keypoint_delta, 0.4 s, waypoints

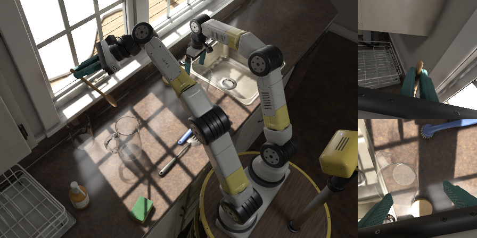R 151 1085 1183, 0 100 0, -62 0 -78, 110. L -290 758 775, -86 44 -24, -33 -14 93, 11. Camera 1294, 5 79 62, 100 -7 0

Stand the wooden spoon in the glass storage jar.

R500500500 L451516535482441504470436523
